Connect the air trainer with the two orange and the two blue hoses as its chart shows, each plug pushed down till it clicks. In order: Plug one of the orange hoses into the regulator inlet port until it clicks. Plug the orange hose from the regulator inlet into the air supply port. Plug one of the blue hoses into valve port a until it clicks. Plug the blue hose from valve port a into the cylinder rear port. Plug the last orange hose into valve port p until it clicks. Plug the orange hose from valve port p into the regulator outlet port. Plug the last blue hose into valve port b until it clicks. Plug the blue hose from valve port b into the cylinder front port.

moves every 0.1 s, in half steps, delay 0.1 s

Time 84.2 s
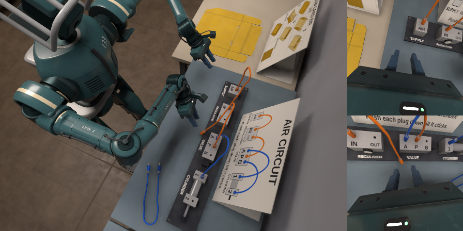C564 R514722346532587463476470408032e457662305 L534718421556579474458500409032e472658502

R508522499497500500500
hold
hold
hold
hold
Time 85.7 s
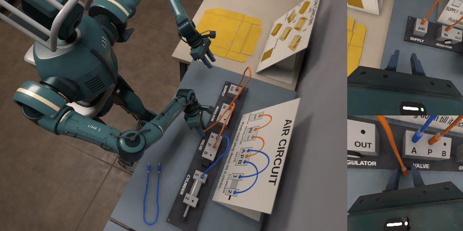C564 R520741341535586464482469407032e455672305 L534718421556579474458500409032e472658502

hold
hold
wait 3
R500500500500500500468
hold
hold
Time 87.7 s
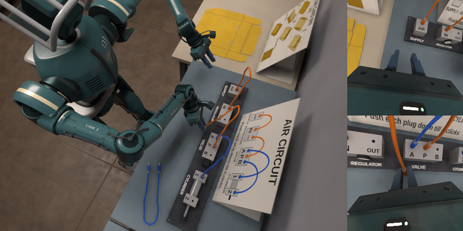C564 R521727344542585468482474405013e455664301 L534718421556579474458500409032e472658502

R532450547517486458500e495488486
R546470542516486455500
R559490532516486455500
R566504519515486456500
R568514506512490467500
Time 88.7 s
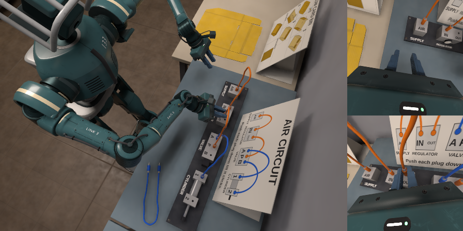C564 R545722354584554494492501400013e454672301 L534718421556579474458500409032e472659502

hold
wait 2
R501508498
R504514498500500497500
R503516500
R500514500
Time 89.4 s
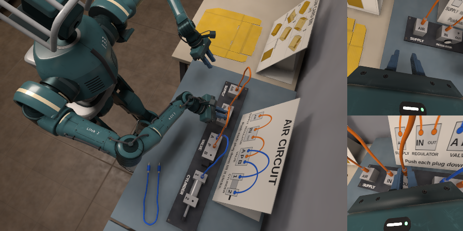C564 R546723353584553493492501400013e453673301 L534718421556579474458500409032e472658502

R500512500501500498500
R501510498
hold
hold
hold
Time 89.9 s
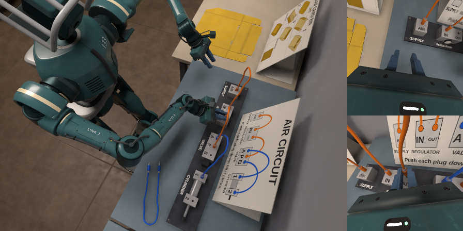C564 R546726353585552494492501400013e453675302 L534718421556579474458500409032e472658502

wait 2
R500502503
R500508503
R500514503
R500514500
R500518500
R500524500
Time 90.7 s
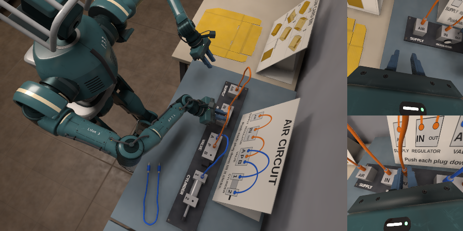C564 R546727353586551494492501400013e453677302 L534718421556579474458500409032e472658502

R500530500
R500536500
R498540499501500506500
R498542499
R498544499
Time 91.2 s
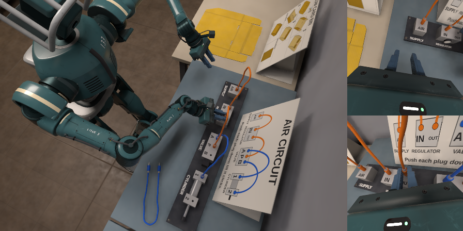C564 R545730353586550493492501400013e452679302 L534718421556579474458500409032e472658502

R500532500499500504500
R498526499
R498524499500502503500
hold
hold
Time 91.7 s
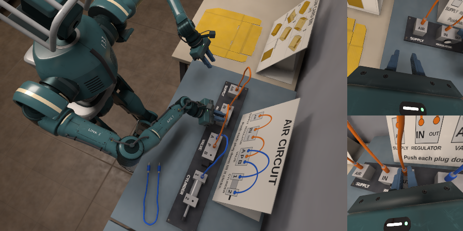C564 R545731353587549493491500400013e452680303 L534718421556579474458500409032e472658502

R500522497
R501510498
R501502498
R501500498
hold
hold
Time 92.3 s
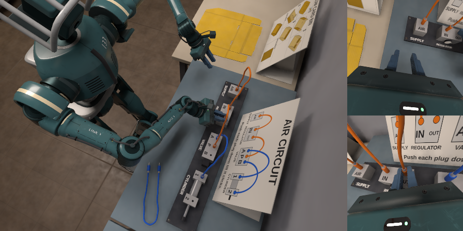C564 R546731353586551493491501400013e452679303 L534718421556579474458500409032e472659502

hold
R501500498500500500519
hold
hold
hold
R499500502
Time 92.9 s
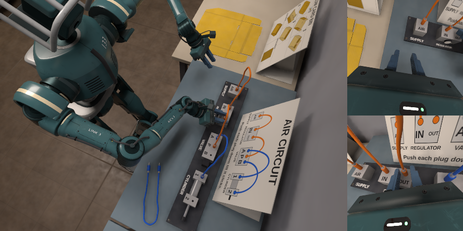C564 R546731353585551493491501400031e452679303 L534718421556579474458500409032e472658502

hold
R496498502
R479488502
R458476499502500501500
R437468488511502506500e478482446
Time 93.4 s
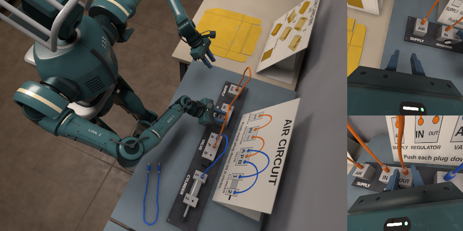C564 R543729353585551493491501400032e451678299 L534718421556579474458500409032e472658502

R425466476520506510500e468482433
R427472468532510517500e458482426
R436480462542512521500e453488430
R442484457545514524500e447488430
R443488452545516526500
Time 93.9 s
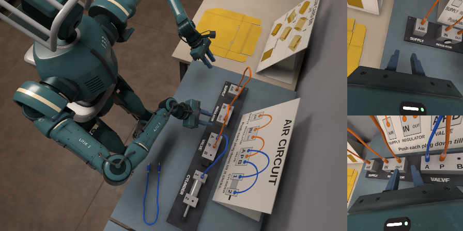C564 R526722347579561500484521404032e443675285 L534718421556579474458500409032e472658502

R441488448544516528500
R439490444541518528500
R438492443540518530500
R437494440539520532500e427480448
R438494439539520532500
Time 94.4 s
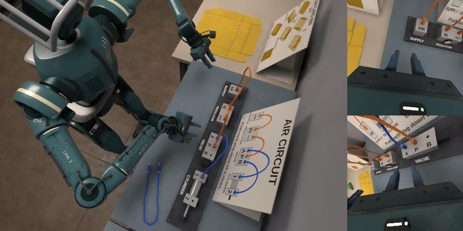C564 R511719333564575516462549422032e426672268 L534718421556579474458500409032e472658502

R440496437539520532500
R438500436536522535500
R441500436534522535500
R444502438534522535500
R446504439532522537500
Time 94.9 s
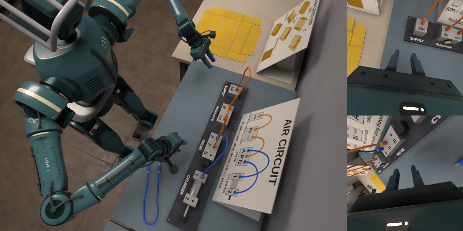C564 R494718316545583532433555450032e406669258 L534718421556579474458500409032e472658502

R448506443531520538500
R451508446530520540500e466490492
R453510450527520540500
R456512452524522541500
R461516458524522541500
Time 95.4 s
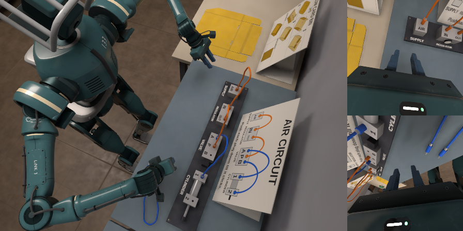C564 R479720300521583551408534483032e394667255 L534718421556579474458500409032e472658502

R466520465523520542500
R472524471518518539500
R475526476514514531500
R481532486509508522500
R488534496506504512500
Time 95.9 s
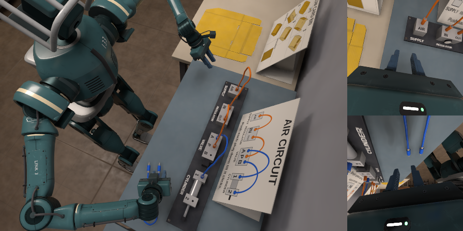C564 R471726292504577564400504502032e395670256 L534718421556579474458500409032e472658502

R496522499
hold
R500500500
hold
hold
hold
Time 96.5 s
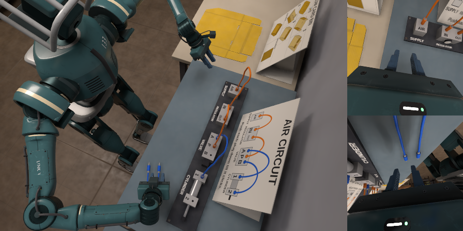C564 R470730292502576565400500503032e396671256 L534718421556579474458500409032e472658502

R498512509497500500500
R497526520494502501500
R496536529492502501500
R497540530490504500500
R498544529492502501500
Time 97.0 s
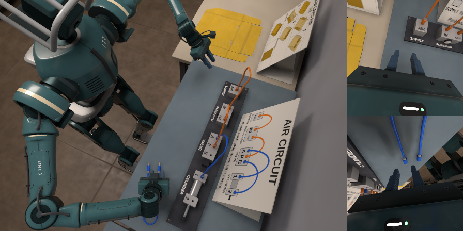C564 R469737297503580560400500505032e396673257 L534718421556579474458500409032e472658502

R499542524494502501500
R500536520
R500530513
R500520507
R499514504
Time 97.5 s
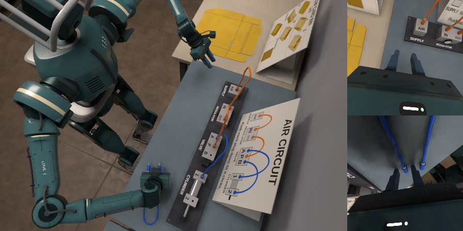C564 R469746301503581558400500506032e397677258 L534718421556579474458500409032e472658502

Re503496500
hold
hold
hold
hold
R500506503499500502469
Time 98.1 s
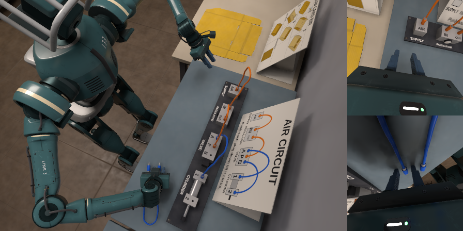C564 R469746301504581558400500506032e398676258 L534718421556579474458500409032e472658502

hold
hold
hold
hold
hold
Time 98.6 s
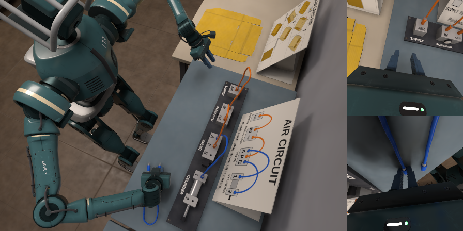C564 R470746302504582558400500506012e398676258 L534718421556579474458500409032e472658502

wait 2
R499482502
R505458504498500499500
R518434509491498488500
R524428515481494478500
R530438520474490468500
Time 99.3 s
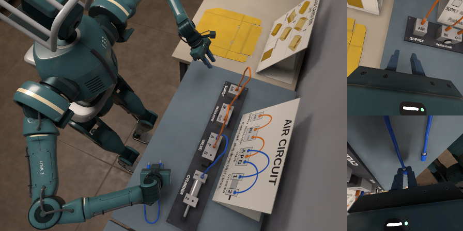C564 R473734304509585552400508504012e397671257 L534718421556579474458500409032e472658502

R534452521468486463500
R537462520463484462500
R543466522462484461500e526476502
R546474525461484466500e536482505
R548478523458482469500e547490510
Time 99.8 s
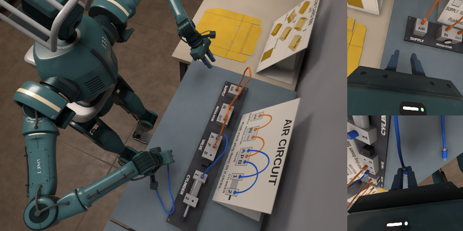C564 R483724309533591525409538482012e402665257 L534718421556579474458500409032e472659502

R552482521457482470500e555496516
R556484519454482471500e563492520
R557488518454482475500
R558492516451484478500
R559494512450484480500
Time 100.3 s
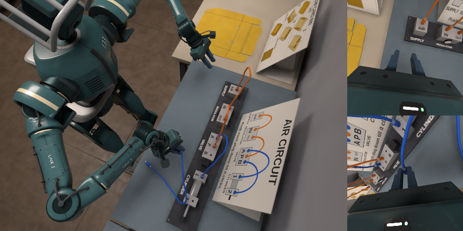C564 R498720315553585495425544450012e419664263 L534718421556579474458500409032e472658502

R558498509449482482500
R556500505448484486500
R553502502447486490500
R551506498445486494500e565492554
R549508494448488496500e559490554
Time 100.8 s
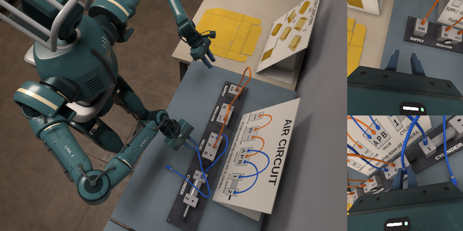C564 R513720316564569466439520424012e436663275 L534718421556579474458500409032e472658502

R550510490457490498500
R551512486467494500500
R545516484
R534514485494498501500
R517508490
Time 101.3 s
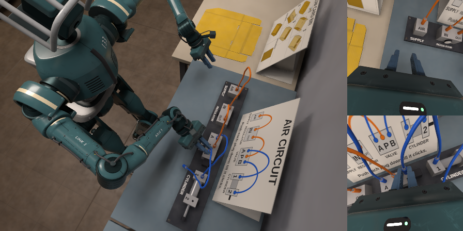C564 R525723313566558454443500418012e444664284 L534718421556579474458500409032e472658502

hold
hold
hold
hold
R500502500
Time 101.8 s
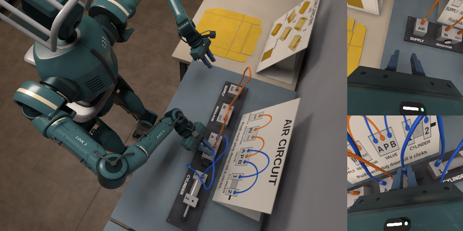C564 R525724312567558454443500418012e444664284 L534718421556579474458500409032e472658502

R500506503498500499500
R500512503
R500514503500500497500
R502510501500500497500
hold
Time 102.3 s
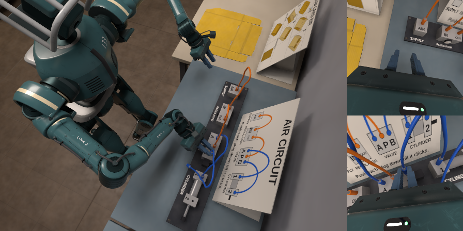C564 R526726313568557453443500418012e445666284 L534718421556579474458500409032e472658502

R500502500
hold
hold
hold
R500502500
R500508500
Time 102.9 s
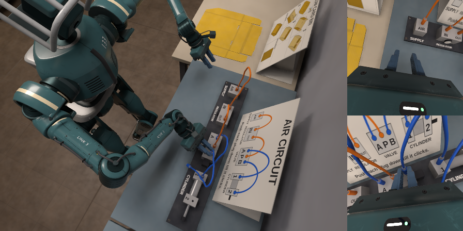C564 R526726313568557453443500418012e445667284 L534718421556579474458500409032e472658502

R498512499
R500514500
R500514500
R500518500
R500522500
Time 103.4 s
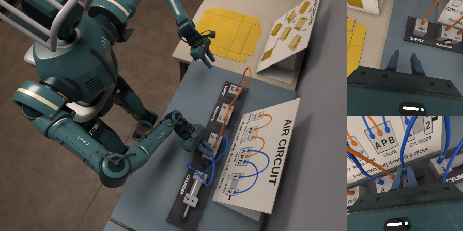C564 R526728312568556453443500418012e445668285 L534718421556579474458500409032e472658502

R500522500
R500524500
R498530499500500503500
R498534499
R497536500502500504500
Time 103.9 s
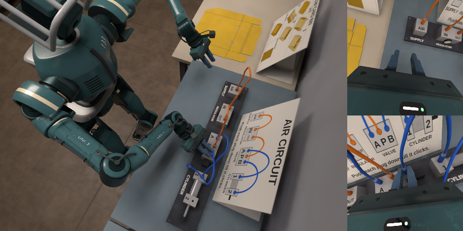C564 R526731312569554452443500418012e445671286 L534718422556579474458500409032e472658502

R497532500
hold
hold
R498522499
R498510499
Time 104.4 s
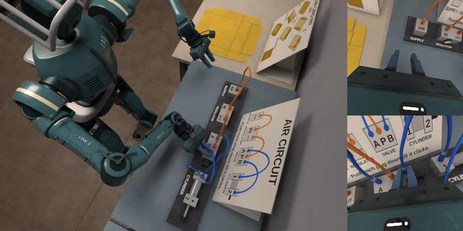C564 R526731312570553451442500418012e445671286 L534718422556579474458500409032e472658502

R498504499
R498502499
hold
hold
hold
R498502499502500501514
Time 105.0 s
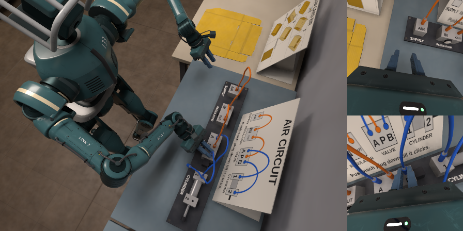C564 R526731312568556453443500418012e444671285 L534718421556579474458500409032e472658502

hold
hold
hold
R502498501
hold
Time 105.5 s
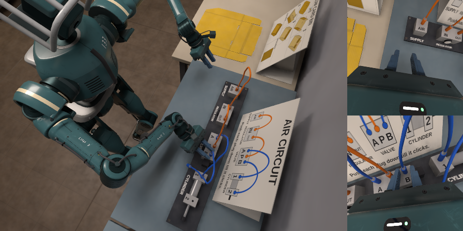C564 R525731312568556453443500418026e444671285 L534718421556579474458500409032e472658502

R495494504
R484486511
R469476522
R454466531499500502500e499482494
R440460537502500507500e497474490
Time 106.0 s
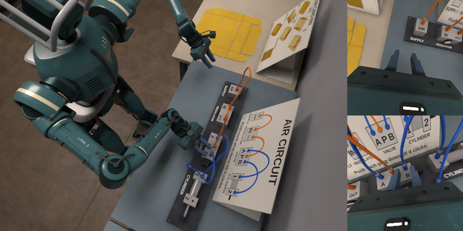C564 R521728316568556453443500418026e444669284 L534718421556579474458500409032e472658502

R429456542509500514500e496472489
R422458544513498522500e492474487
R418460546514498525500e492478487
R416466545517498528500e493482490
R415470544520496530500e490486487
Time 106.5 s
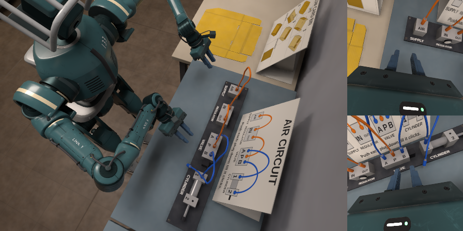C564 R501717327558571460444499417026e442663281 L534718421556579474458500409032e472658502

R425476536520496530500e490488487
R444484528517498528500e493492490
R467492518513498520500
R487496508
R496500502
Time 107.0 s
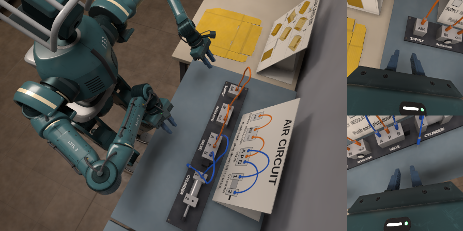C564 R486712335542587474447500415026e440660278 L534718421556579474458500409032e472659502

hold
hold
hold
R507504478503500500506
R512508454508498496500
R519512432515496494500
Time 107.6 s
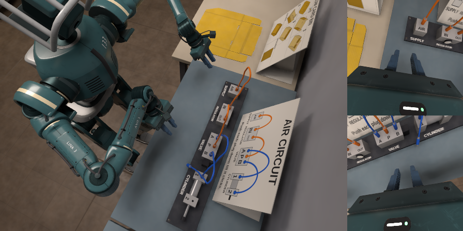C564 R487713330543587476447503415032e436661274 L534718421556579474458500409032e472659502

R521514418522494491500
R523518410524492491500e390508433
R524524408526492492500
R523530420526492495500
R521536438526494499500
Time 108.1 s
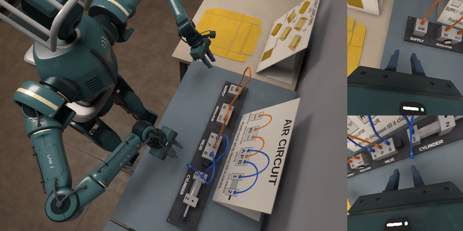C564 R493717309549587495453522415032e414663261 L534718421556579474458500409032e472658502

R516536462517496500500
R512534481508498499500
R505520494
R501508498
hold
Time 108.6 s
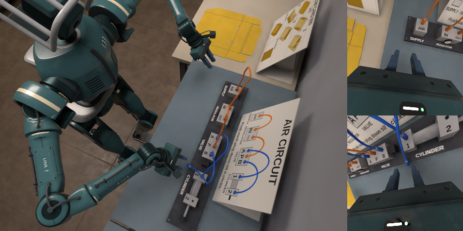C564 R496725302550587506455532416032e406667258 L534718421556579474458500409032e472658502

hold
hold
R507512500500498503500
R516526502502496507500
R522538501503494510500
R523542502503492510500
